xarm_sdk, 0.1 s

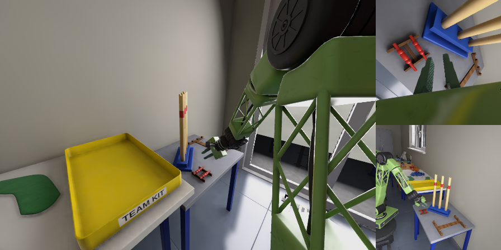R 680 95 111, 41 55 -72, 68 35 65, 22. Base. Head 0 19. Camera 33 194 533, 94 -1 -33, -1 -100 0
arm.set_servo_cartesian([679.9, 95.5, 110.6, 138.1, -13.4, 128.9])
arm.set_gripper_position(180)
base.move(0.0, 0.0, 0.0)
head.move(-0.4, 19.3)

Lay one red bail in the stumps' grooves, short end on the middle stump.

arm.set_servo_cartesian([653.7, 88.1, 90.5, 145.0, -5.8, 131.5])
